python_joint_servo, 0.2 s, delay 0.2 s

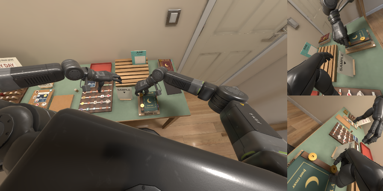R joints 62 8 -90 79 90 -54 -46, 355 126 78, 0 -1 -100, -33 94 -1, 17, tips 16 25 124, 15 71 125, 7 44 66, -10 40 59, -22 40 53. L joints 95 94 -121 128 79 -34 -10, 308 314 163, 0 0 -100, -73 68 0, 96, tips 15 23 117, 21 -117 118, 4 -118 119, -13 -118 115, -28 -115 94. Torso joints 396. Base. Head 17 62. Camera 53 20 669, 45 14 -88, 29 -96 0
right.servo_j([1.090, 0.133, -1.563, 1.379, 1.563, -0.945, -0.808])
right.gripper.move(0.017)
right.move_thumb(0.016, 0.025, 0.124)
right.move_index(0.015, 0.071, 0.125)
right.move_middle(0.007, 0.044, 0.066)
right.move_ring(-0.010, 0.040, 0.059)
right.move_little(-0.022, 0.040, 0.053)
left.servo_j([1.653, 1.641, -2.104, 2.241, 1.377, -0.586, -0.166])
left.gripper.move(0.096)
left.move_thumb(0.015, 0.023, 0.117)
left.move_index(0.021, -0.117, 0.118)
left.move_middle(0.004, -0.118, 0.119)
left.move_ring(-0.013, -0.118, 0.115)
left.move_little(-0.028, -0.115, 0.094)
torso.move(0.396)
base.move(0.000, 0.000, 0.000)
head.move(0.295, 1.081)

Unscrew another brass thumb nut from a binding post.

right.servo_j([0.956, 0.219, -1.508, 1.664, 0.819, -0.920, 0.253])
right.gripper.move(0.021)
right.move_thumb(0.016, 0.021, 0.124)
right.move_index(0.015, 0.072, 0.125)
right.move_middle(0.006, 0.044, 0.074)
right.move_ring(-0.010, 0.040, 0.063)
right.move_little(-0.022, 0.039, 0.057)
left.servo_j([1.652, 1.641, -2.105, 2.240, 1.377, -0.585, -0.166])
left.move_index(0.021, -0.117, 0.117)
left.move_middle(0.004, -0.118, 0.118)
